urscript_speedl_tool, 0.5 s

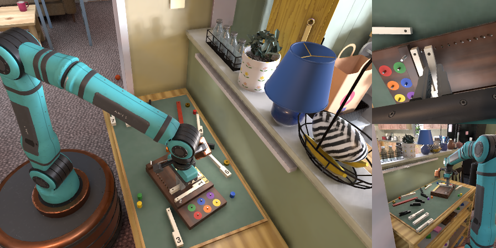R 23 788 525, -1 100 0, -59 0 81, 11. Camera 863, 4 68 73, 100 -5 0

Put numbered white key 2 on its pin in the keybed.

speedl(in_tool([-0.002, -0.005, 0.017, -0.01, 0.00, 0.00]), a=5)
rq_move(237)
